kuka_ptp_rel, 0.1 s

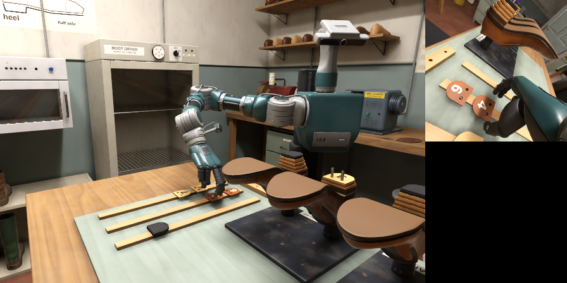R joints 76 119 -85 119 119 -51 -47, 312 -420 872, 1 0 -100, 81 59 1, 60, tips 15 9 124, 24 84 125, 7 84 125, -10 40 66, -21 39 60. Torso joints 582. Base. Camera 1098 -396 1208, -97 -3 -23, -3 100 1

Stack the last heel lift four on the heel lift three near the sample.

PTP_REL {A1 -0.20, A2 -0.39, A3 -1.39, A4 -0.16, A5 -0.32, A6 1.33, A7 -0.60}
GRIP(59.8)
